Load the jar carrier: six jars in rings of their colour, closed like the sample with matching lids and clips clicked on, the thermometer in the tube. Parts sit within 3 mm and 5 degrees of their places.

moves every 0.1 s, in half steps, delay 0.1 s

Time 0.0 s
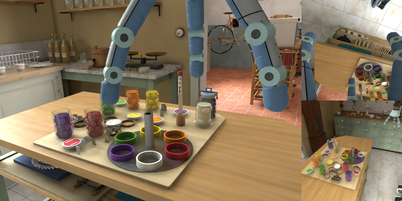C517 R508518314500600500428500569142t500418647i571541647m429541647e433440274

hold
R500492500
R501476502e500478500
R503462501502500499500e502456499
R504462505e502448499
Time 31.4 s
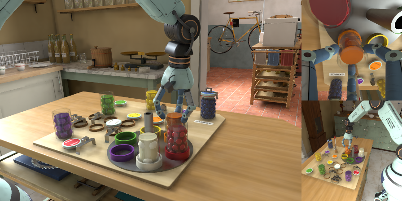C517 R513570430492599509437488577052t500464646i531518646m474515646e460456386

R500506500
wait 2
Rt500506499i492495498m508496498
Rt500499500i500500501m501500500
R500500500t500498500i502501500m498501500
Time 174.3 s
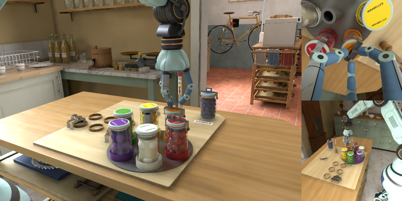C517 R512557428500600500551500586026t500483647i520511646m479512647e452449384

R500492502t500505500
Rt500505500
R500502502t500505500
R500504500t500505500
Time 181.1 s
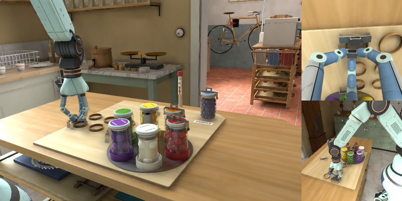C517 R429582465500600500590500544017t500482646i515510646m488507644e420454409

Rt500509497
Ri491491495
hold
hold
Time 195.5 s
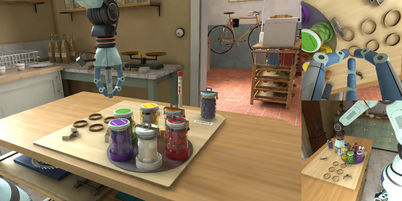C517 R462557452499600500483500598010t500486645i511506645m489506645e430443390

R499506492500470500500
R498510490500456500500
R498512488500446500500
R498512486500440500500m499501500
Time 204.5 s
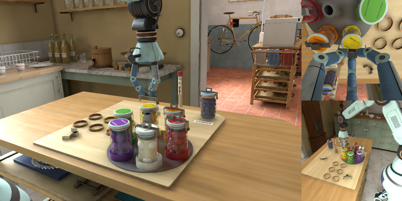C517 R494553442500600500451500587013t500484647i515510647m493505643e443446388

R499502496500492500500
R499502496500492500500
R500506498
R500508500
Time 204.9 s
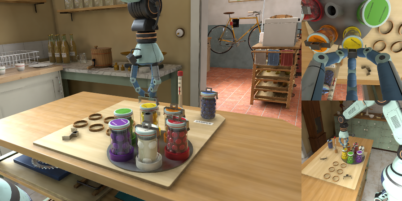C517 R494554441500600500446500584013t500484647i515510647m493505643e443446387

R500510500
R500510500
R500510500
R500510500
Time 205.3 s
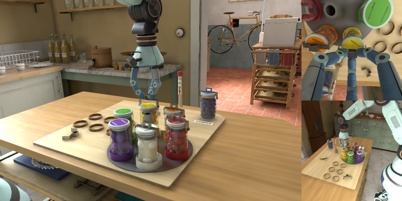C517 R494556441500600500446500584013t500484647i515510647m493505643e444447388

R500510500
R500510500
R500510500
R500510500
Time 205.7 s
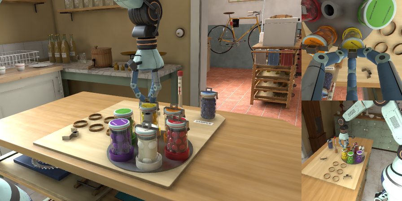C517 R494559441500600500446500584013t500484647i515510647m493505643e444448389

R500510500
R500510500t501511495i489486492m501498499
hold
hold
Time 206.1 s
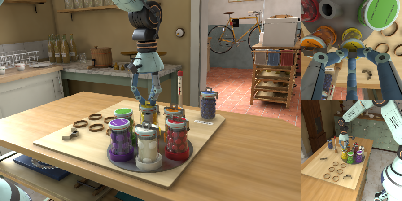C517 R494561441500600500446500584012t500484647i515510647m493504643e445448389

R500508500
R500512500
R500518500
R500522500
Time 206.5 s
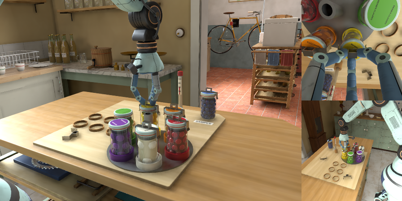C517 R494561441500600500446500584012t500484647i515510647m492504643e445448390

R500526500i486490493m505498497
R500530500
R500530498
R500530498
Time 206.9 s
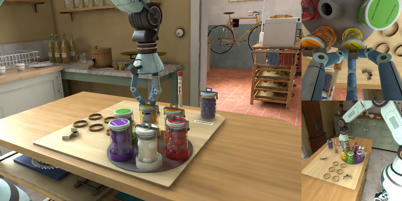C517 R494561441500600500446500584012t500485646i515512646m493505643e446449390

hold
hold
R500512498t500505499i493494498m502498499
R500496498t500499500i499500500m501500500
R500494500t500498500i502501500m498501500
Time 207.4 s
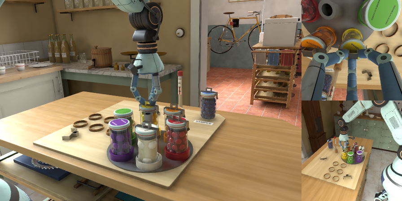C517 R494561441500600500446500584013t500485646i515513646m492505643e446449390

R498494500t500496499i504501499m496502500
R498494500t500494499i506501499m491505501
R500496500t500493500i507501500m490505502
Ri503499501m492504503
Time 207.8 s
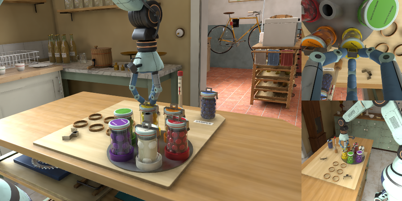C517 R494560441500600500446500584026t500478646i520514646m486509644e445448389

Ri500498501m494503502
hold
Ri499499500
hold
hold
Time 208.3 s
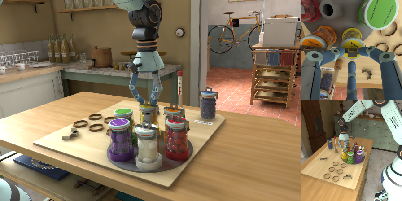C517 R494560441500600500446500584032t500476646i521512647m480512646e445448389

R500474500t500498500i502501500m498501500
R500450502500502500500
R498450516508512497500
R499464535515522494500i501500500
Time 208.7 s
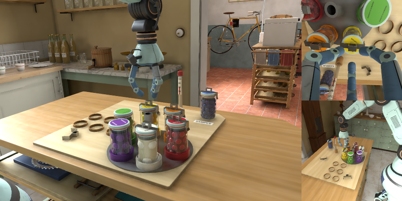C517 R494553441501600501447499585035t500474646i522513647m478513646e443446387

R499490547519530489500
R498514555522534487500
R499526559522536485500
R499532559522536483500
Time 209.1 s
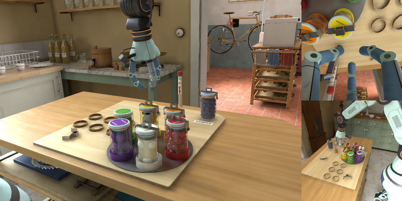C517 R494552453511598514468490594036t500474646i522513647m478513646e440445387

R497534561519536481500
R497536561519536479500
R497538561517534477500
R495540561515532478500
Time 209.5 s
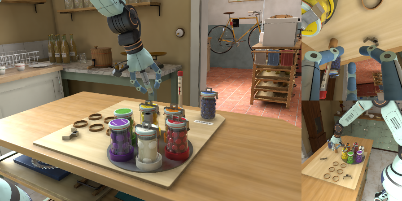C517 R495560466531592522493479598036t500474646i522513647m478513646e438448394

R495540561513532476500
R495542563510534474500
R497542563508532474500
R497542561508530472500
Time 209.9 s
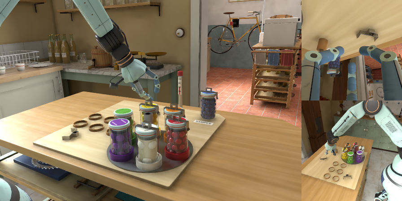C517 R494568480553583519512471595036t500474646i522513647m478513646e436457407

R498540555506528475500
R499538549503524479500
R501534534500518484500
R499530522500512488500
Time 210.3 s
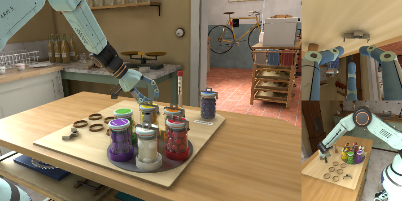C517 R495576491568572509524465591036t500474646i522513647m478513646e433472422

R500518510
hold
R500500500500500500500
R500500500
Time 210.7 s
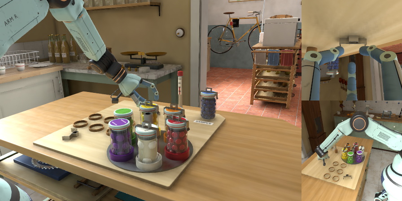C517 R495579493571570507526464590036t500474646i522513647m478513646e432479426

hold
R500504502
R501508504
R501510504
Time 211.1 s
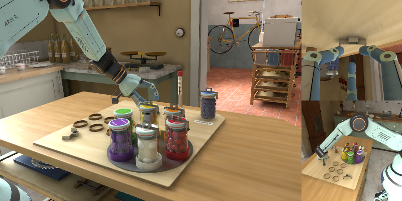C517 R495580494571570507526464590036t500474646i522513647m478513646e432480426

R501512504
R500512502
R500510502
R500510500
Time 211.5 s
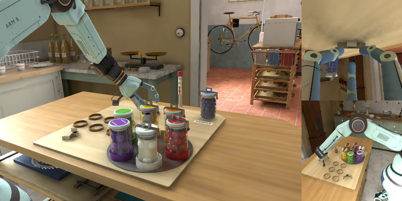C517 R495582494571570507526464590036t500474646i522513647m478513646e432482427

R500510500
R500510500
R500512500
R500510500
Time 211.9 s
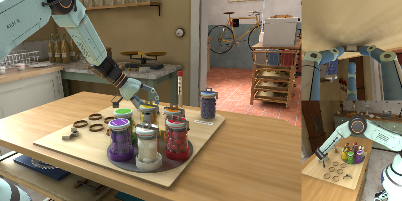C517 R495585494571570507526464590036t500474646i522513647m478513646e432483428

R500506500
hold
hold
R500502502t500511500i490494500m510494500
hold
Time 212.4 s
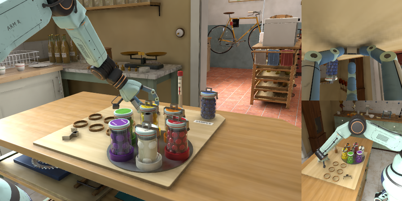C517 R495586494571570507526464590035t500474646i522513647m478513646e432484428

Rt500511500i490494500
Rt500501499i496498498m502498498
Rt500503497i492494494m504497496
Rt500507495i489491491m508496494
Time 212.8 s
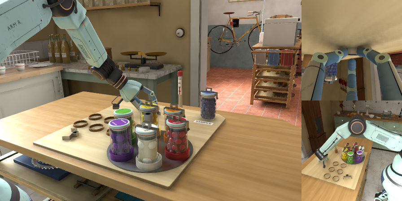C517 R495586495571570507526464590018t500482647i516511648m487507646e432484429

Ri491492494
Rt500510496i492491495m506497497
Rm503498499
Ri493490496m501499500
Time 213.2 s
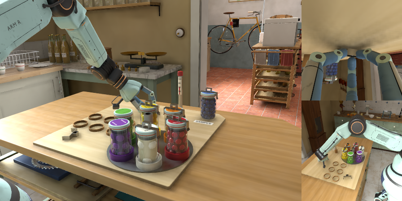C517 R495586495571570507526464590011t500482645i513511645m495503640e432484429

Ri493489495
R500488500
R500468500
R498452498501504504500
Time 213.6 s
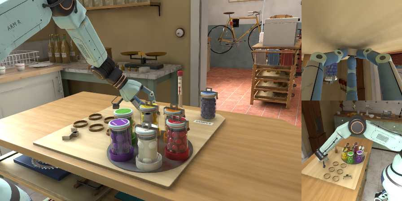C517 R495585495571570507526464590010t500483646i513511646m495503641e432484428

R494450499500508512500i493488495
R490460500501512520500
R488478500502514528500
R486492498503516532500
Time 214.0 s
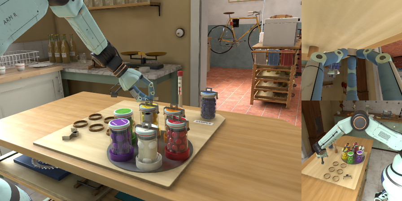C517 R493575494565576504534466588011t500483646i514510646m495503641e432477425

R484496498503516534500i493487494
R484496500503514534500
R484496500503514534500
R486498498503514534500
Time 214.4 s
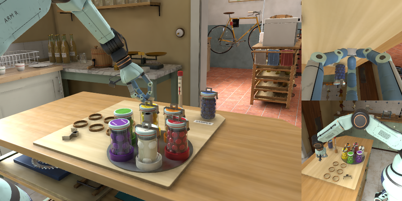C517 R489574494545589499552475582011t500482646i514510646m495503641e435476423

R486500498503512536500
R485502496503510536500
R485502496503510534500
R483502496505510536500i493488495
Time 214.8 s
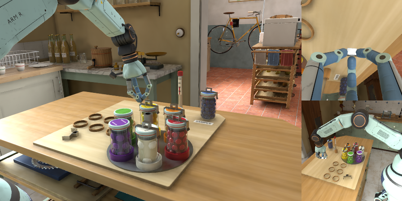C517 R485574494520598498564489576011t500482646i514510646m495503641e441478422

R486502498505508536500
R486502498505506536500
R485504496505504534500
R485504496507504533500
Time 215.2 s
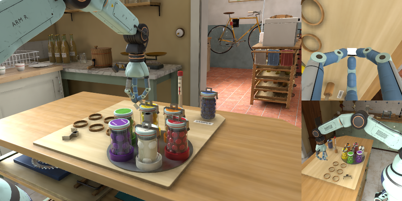C517 R480575493493600502570504572011t500482646i515509646m495503641e447481421

R483504496507504535500
R483506496507502535500
R483506496507500535500
R485506496509500533500
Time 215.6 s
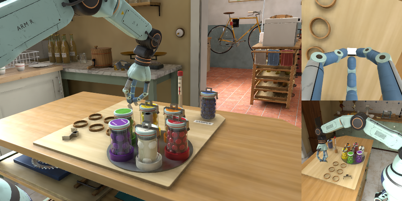C517 R476576493468594507568518571011t500482646i515509646m495503641e453486420

R485508496509500533500
R485510496509498531500
R486512498510496527500
R490514500510498523500
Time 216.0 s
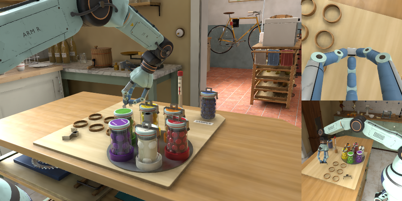C517 R472577492446583513562529573011t500483646i515509646m495503641e459493419

R492514499507498517500
R494512499503498510500
R498506498
hold
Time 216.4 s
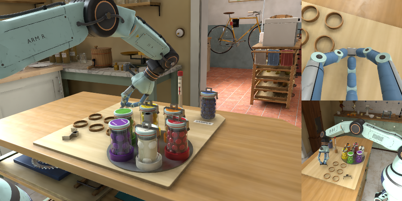C517 R470580492435575516557533575011t500483646i515509646m495503641e462499419

hold
hold
R500502500
R500506500
R500510500
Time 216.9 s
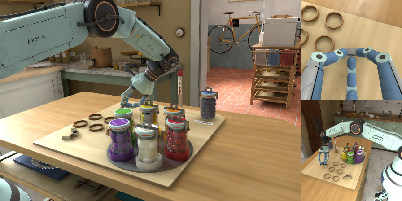C517 R470580492435575516557533575011t500483646i515509646m495503641e462499419

R500510500
R500510500
R500510500
R500510500
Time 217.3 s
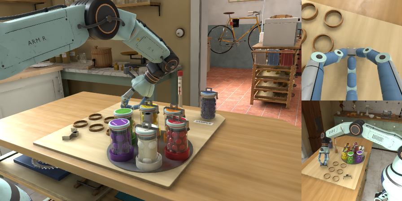C517 R470582492435575516557533575011t500483646i515509646m495503641e462500419

R500508500
R500508500
R500500500
hold
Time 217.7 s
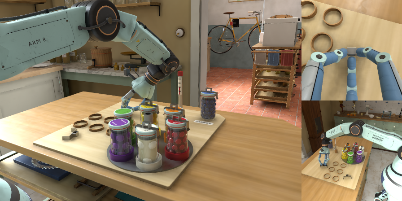C517 R470583492435574516557533576011t500482646i516509646m495503641e462501420

hold
hold
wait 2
R500500500t499507497i494493496
R500498500t500502499i498497499
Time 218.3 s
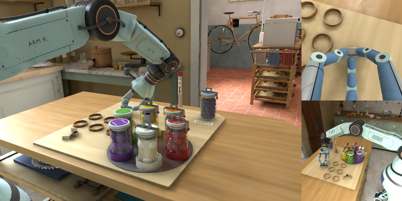C517 R470583492435575516557533575011t500482646i516509646m495503641e462501419

Rt500499500i501500500m499501500
R500498500t500497500i503501500m497502500
R500498500t500495500i504502500m495503501
R500498500
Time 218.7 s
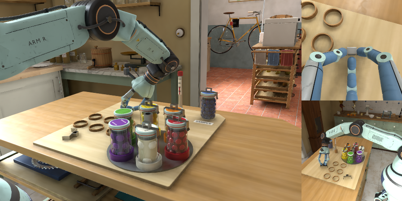C517 R470583492435575516557533575016t500480646i518510647m494504641e462501419

R500498500t500498500m495503502
Rt500499500m493504503
Rm491505504
Rm492505504
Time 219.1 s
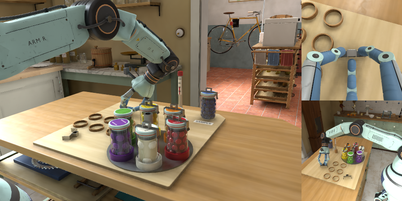C517 R470582492435575516557533575025t500477646i520511647m487507643e462500419

Rm494503503
hold
Rm498501501
Rt500499500
R500498500497500492500m499501500
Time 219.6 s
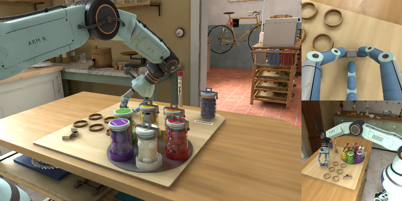C517 R470582492435575516557533575030t500477646i521511647m480511647e462500419

R498496500496500484500
R496494501494498477500
R496492503494498471500
R496492503493498469500
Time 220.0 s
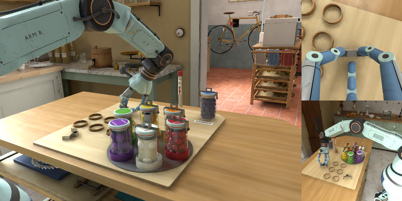C517 R470582492446583513560528575032t500476646i521511647m479512647e459495420

R496494501491498467500
R496494501491498467500
R494494501493498465500
R494496501493498465500
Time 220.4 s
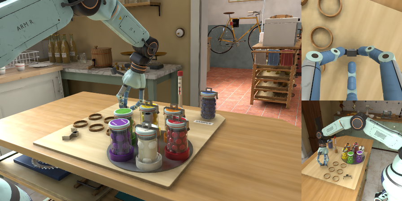C517 R470581492468595507565517574032t500476646i521511647m479512647e451485420

R494498501493498467500
R496500503494498471500
R496502503494500475500
R496502503497500480500
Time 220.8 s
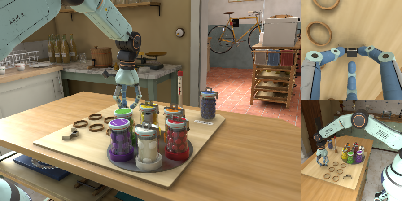C517 R469581492493600501567504574032t500476646i521511647m479512647e442478422

R498500500498500486500
hold
hold
hold
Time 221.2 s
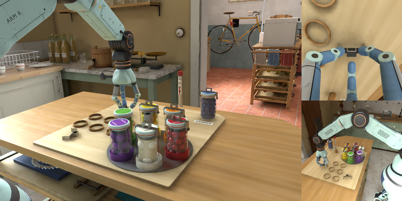C517 R469581492500600500567500574032t500476646i521511647m479512647e440477422

R500502500498498500500t500511501i495497500m509495500
R500504498
R500504500500500498500t500507500i495497500m505497500
R500502500i498499499m502498499
R500502500500500500500t500505497i493496496m504498497
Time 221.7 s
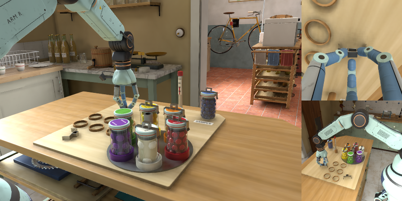C517 R469581492500600500566500575020t500483648i518511648m486508647e439477422

Rt500509496i489493494m509495495
Rt500511495i486491493m511494494
Ri488490493
Ri489489493m505497497
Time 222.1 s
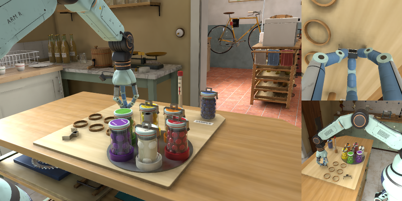C517 R469582492500600500566500575013t500485646i515512646m492505643e439477422

Rt500508497i492489495m503499499
Rt500507497i494490496m501500500
hold
Ri493490496
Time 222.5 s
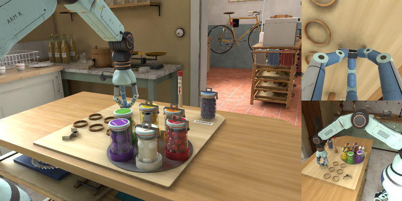C517 R469582492500600500566500575013t500484647i516511646m492505644e440477422

hold
R500492500
R500480500
R500464500i492489495m502499499
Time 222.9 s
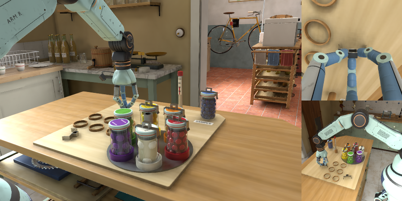C517 R469581492500600500566500575014t500484647i516511647m492505644e439477422

R500450498
R501436492500496500500t500508496m503499498
R501428480500490500500i491489494
R504430449500478500500
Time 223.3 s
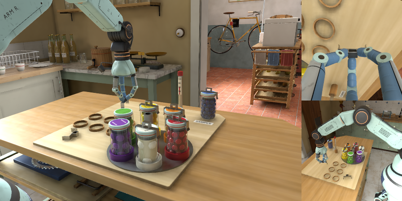C517 R469571491500600500565500576013t500484647i517510647m493505643e438472419

R506444420498468500500i490488494
R506456408498462500500t500509496
R506466406500460500500t500510495i489487493m504498498
R506472406498460500500i489488493
